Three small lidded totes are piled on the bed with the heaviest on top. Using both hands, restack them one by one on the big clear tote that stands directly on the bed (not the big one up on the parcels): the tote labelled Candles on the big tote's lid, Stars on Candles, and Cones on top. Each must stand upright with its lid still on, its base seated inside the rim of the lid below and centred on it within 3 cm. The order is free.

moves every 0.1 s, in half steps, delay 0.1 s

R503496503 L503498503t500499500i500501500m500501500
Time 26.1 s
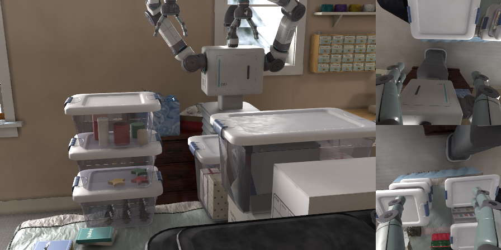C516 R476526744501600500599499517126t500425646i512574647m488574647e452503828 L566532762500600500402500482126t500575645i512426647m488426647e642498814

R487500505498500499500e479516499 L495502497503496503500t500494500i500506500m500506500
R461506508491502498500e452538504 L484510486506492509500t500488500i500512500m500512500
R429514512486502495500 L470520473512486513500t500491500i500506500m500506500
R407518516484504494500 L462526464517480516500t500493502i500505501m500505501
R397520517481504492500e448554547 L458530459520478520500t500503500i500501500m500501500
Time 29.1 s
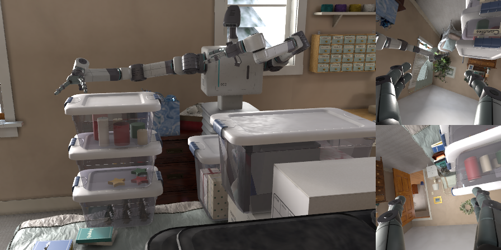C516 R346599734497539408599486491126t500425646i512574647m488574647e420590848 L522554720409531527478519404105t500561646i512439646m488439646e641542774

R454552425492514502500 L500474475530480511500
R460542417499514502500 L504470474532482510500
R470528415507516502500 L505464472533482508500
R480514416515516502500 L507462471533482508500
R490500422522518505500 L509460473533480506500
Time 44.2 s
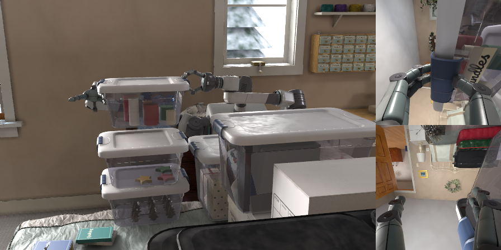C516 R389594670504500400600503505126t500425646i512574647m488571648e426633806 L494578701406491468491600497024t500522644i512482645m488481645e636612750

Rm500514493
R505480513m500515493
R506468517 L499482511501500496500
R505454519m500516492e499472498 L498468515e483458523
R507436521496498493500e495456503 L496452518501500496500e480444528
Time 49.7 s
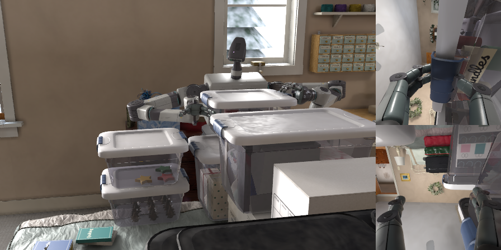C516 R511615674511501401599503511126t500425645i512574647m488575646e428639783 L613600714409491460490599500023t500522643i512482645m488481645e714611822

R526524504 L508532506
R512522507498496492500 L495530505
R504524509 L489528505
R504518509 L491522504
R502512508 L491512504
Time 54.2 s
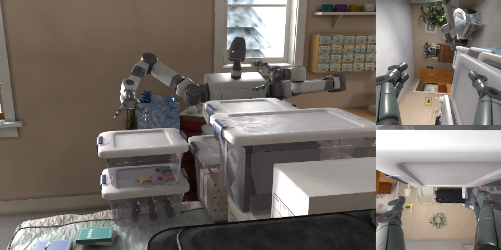C516 R424625707520548414597504524126t500425645i512574647m488574647e435576848 L574580742402503480502600506118t500568645i512433646m488433647e708598808

R403528548494488493500 L399528524511488493500
R404534546492490494500 L401536524511484493500
R405540539490490494500e475552492 L404548521512482491500
R409548532488492495500 L408558520512480489500
R414554520487494497500 L413566516512480489500
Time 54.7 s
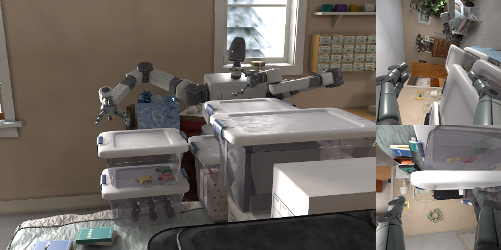C516 R402633717530541414594501533126t500425645i512574647m488574647e430587850 L551589746405512470508599515118t500568645i512433646m488433647e699590795

R420560511485498500500 L421574514510478491500
R425564499484502500500 L429582512511478493500
R430566485484504500500 L439588512511476493500
R437568471484506502500 L447596512511474495500
R444566459484510502500 L459598511512472497500
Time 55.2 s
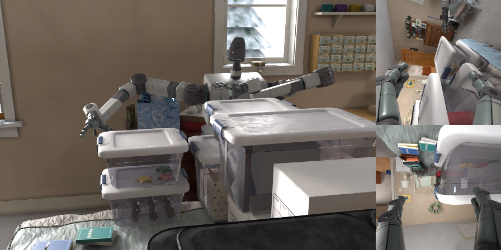C516 R380651715530527409594505533126t500425645i512574647m488574647e422607839 L531613749415523452510595528118t500568645i512433646m488433647e675587772

R453562446486514504500 L473600509512468499500e413544436
R461556438488518503500 L488602509510466499500e414544446
R472550431490518503500 L498600509509464502500e413552452
R480544433492518502500 L506590507509464502500e423558460
R489534443495516503500 L510572506507470502500e437552473
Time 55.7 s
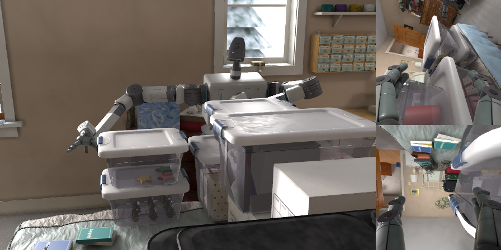C516 R370666699518518403598509520126t500425645i512574647m488574647e418619823 L527639750432528432500592539118t500568645i512433646m488433647e654600758

R494522460497514503500 L510550506505478503500e454538483
R499508482 L506526507
hold
R502494501
L502496501
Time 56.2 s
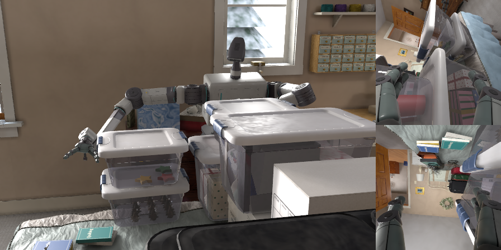C516 R369670693512517402598511514126t500425645i512574647m488574647e418621819 L529646750439529427495591540118t500568645i512433646m488433647e649606756

R502492501e499492490 L501492502e506538500
R501476504498500499500e498464486 L501474502496500501500e523628510
R503456503e495436481 L502448499492500500500e529690538
R503446505e496422478 L506436498e513698573
R502444506e496424478 L505446503498500501500e488680604
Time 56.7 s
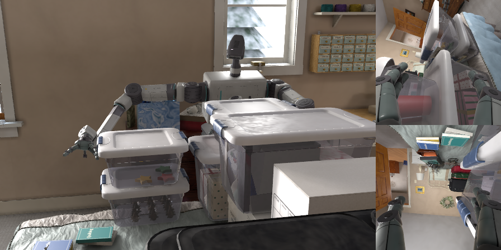C516 R369664693512516402599510514126t500425645i512574647m488574647e418615818 L528639750439527426496592538118t500568645i512433646m488433647e653627759

R501456504e498434476 L502468508504498501500e470668630
R502472499e499448471 L501484504e459638643
R503488497502500501500e501468473 L500494500e453614628
Re501488481 L503502497501500502500e469570578
L504504499
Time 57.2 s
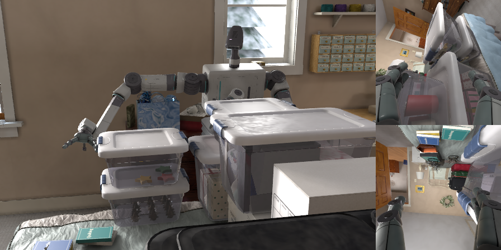C516 R369658693512517402598510514126t500425645i512574647m488574647e418598813 L528634750439530427495591541118t500568645i512433646m488433647e645667792

R502492499
hold
R502494501498500499500 L495496503498498499500t500497500i500504500m500504500
R507498488495500497500 L472498497494490493500t500491500i500509500m500509500
R515506469491500496500 L443500488488482487500t500488500i500512500m500512500
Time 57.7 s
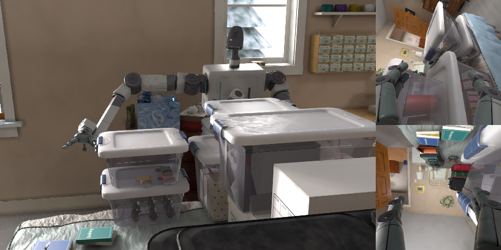C516 R370657692512515402599510514126t500425645i512574647m488574647e418599812 L527634749441529425496592539110t500565645i512437647m488437647e641668791

R518512452488498495500 L416504479483476484500i500512500m500512500e384480468
R522512441486498493500 L402508472478478485500t500494500i500512500m500512500e383472471
R525510436485498491500 L400512466473484493500t500495500i500512500m500512500e405470477
R530508434485496491500 L404518463467490498500t500495500i500512500m500512500e425472482
R529504437490496492500 L413522459462496504500t500493500i500512500m500512500e446472485
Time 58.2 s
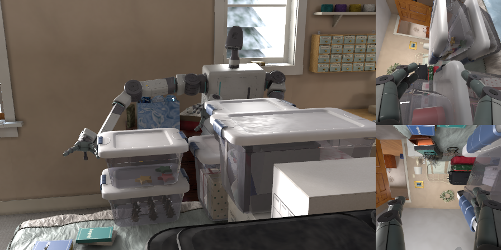C516 R375661676515503401599505516126t500425645i512574647m488574647e421610798 L503637741457517411500598519080t500553645i512456646m488455647e616662785

R526502442494496493500 L427524457462502506500t500491500i500512500m500512500e461474485
R527498443497496495500 L438524452463508510500t500491500i500512500m500512500e477472481
R528498447499496496500 L451524449467514509500t500491500i500512500m500512500
R528494447501498496500 L465518445475514507500t500491500i500512500m500512500
R531494446 L477510442485512504500t500488500i500512500m500512500
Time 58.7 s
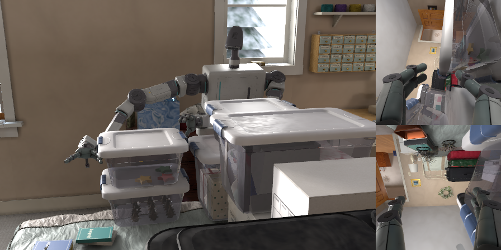C516 R380662663519500402598501519126t500425645i512574647m488574647e426618788 L488642729453489412494599491052t500541646i512472647m488471647e610657782

R532492450 L486502446t500488500i500512500m500512500
R532490457 L494498452499504502500t500488500i500511500m500511500
R525486471 L495496464t500488500i500505500m500506500e489480488
R521486484 L497496474t500488500i500504500m500504500
R511484495 L496496486t500488500i500501500m500501500
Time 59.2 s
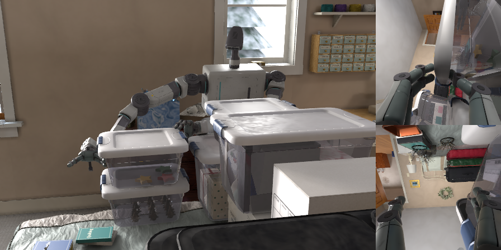C516 R388661651519500402598500519126t500425645i512574647m488574647e431622779 L484643716450484415492599486019t500522646i512485647m488485647e607651778

R506486500 Lt500493497i500509497m500509497
R505486503 L498496501t500487493i500517493m500517493
R505488505 L498496501t500480489i500522490m500523489
Rm500502499 Lt500482491i500518491m500519491
Lt500479490i500520490m500521490
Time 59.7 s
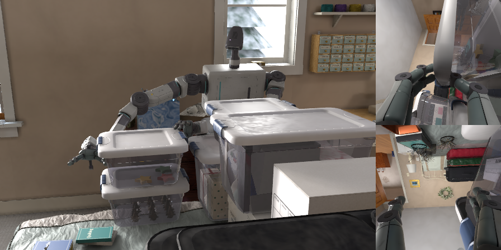C516 R388659650519500402598500519126t500425646i512574647m488572648e430621780 L484643715450484415491599486013t500518644i512488646m488488646e607650778

Rm500504498
hold
R503492505m500505498 L501496504
R503482505 L501488504
R505470505m500505498 L501474504
R505452505m500505497 L501456504
R505440511m500506497 L502444508
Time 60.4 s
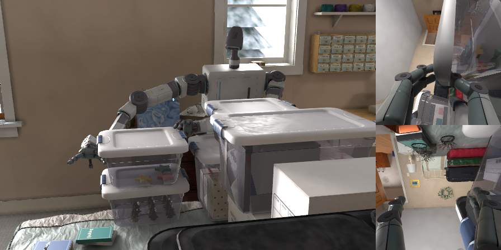C516 R388657650519501402598501519126t500425646i512574647m488572647e429619781 L484641715450484415491599487012t500518644i512488646m488489646e607650778

R507436519 L506440515
R510438529m500507497 L510440522499502498500e505484488
R513430540499502498500 L514430529499504498500
R514418552m500507497 L516420537
R519408563499504496500 L522408544498504499500e511486487
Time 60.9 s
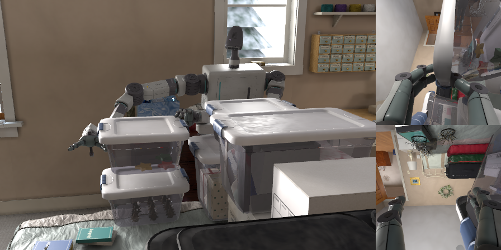C516 R389642655517500401599501517126t500425646i512574647m488572647e423610792 L485626719449485415491599487012t500518644i512488646m488489646e609648776

R520402569499504496500m500508497 L527402547498506499500e514480482
R521396571499504498500e486464597 L531398546499508498500e518478481
R521400571501506498500 L532402543499508498500e516476483
R521404573499506498500m500509497 L533404541499508498500e514476484
R524402576499506498500 L534402543498510499500e512472482
